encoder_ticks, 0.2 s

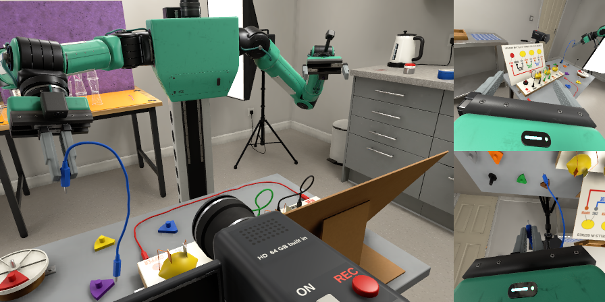R joints 87 50 -80 73 74 -54 2, 837 -387 306, 69 12 -71, -35 92 -18, 11. L joints -13 46 29 142 -109 49 -3, 475 322 339, 85 -49 -19, -50 -86 -2, 110. Torso joints 612. Camera 1319 -284 507, -88 28 -38, 32 95 -3
3041,2611,1139,2884,2894,1437,2070,11,1897,2575,2380,3667,804,2604,2008,110,612

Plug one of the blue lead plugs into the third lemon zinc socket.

3045,2605,1160,2871,2899,1417,2185,0,1897,2575,2380,3667,804,2604,2008,110,611
